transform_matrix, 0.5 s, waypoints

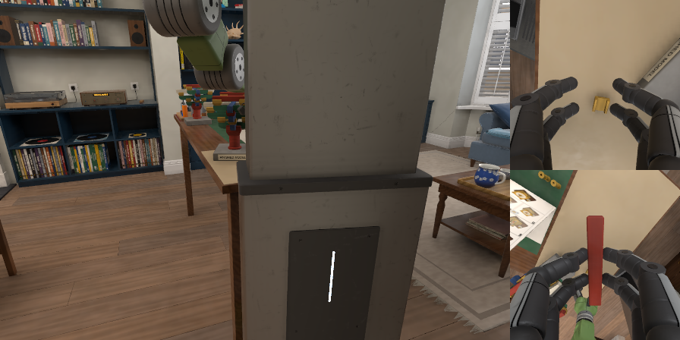R 629 -196 1201, 0 0 -100, -67 -74 0, 13, tips 18 -14 146, 18 15 146, -18 14 146, -18 -15 146. L 441 38 901, -1 1 -100, 90 44 0, 42, tips 18 29 147, 18 -29 147, -18 -29 147, -18 28 147. Base. Camera -551 151 1158, 94 -8 -33, -9 -100 -1
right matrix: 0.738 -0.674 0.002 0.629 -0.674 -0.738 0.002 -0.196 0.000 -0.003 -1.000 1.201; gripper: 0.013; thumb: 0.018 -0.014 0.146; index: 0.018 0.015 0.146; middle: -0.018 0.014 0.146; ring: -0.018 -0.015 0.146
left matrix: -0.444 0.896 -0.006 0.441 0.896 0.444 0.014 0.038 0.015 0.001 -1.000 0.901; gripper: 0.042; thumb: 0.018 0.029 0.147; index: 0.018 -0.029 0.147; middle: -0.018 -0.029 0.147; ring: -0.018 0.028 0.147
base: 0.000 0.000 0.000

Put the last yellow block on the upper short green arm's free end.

right matrix: 0.738 -0.675 0.001 0.630 -0.675 -0.738 0.003 -0.196 -0.002 -0.003 -1.000 1.201; gripper: 0.000; thumb: 0.018 -0.004 0.142; index: 0.018 0.002 0.140; middle: -0.018 0.002 0.141; ring: -0.018 -0.003 0.141
left matrix: -0.290 0.957 -0.001 0.481 0.957 0.290 0.000 -0.020 0.000 -0.001 -1.000 0.873; middle: -0.018 -0.028 0.147; ring: -0.018 0.029 0.147
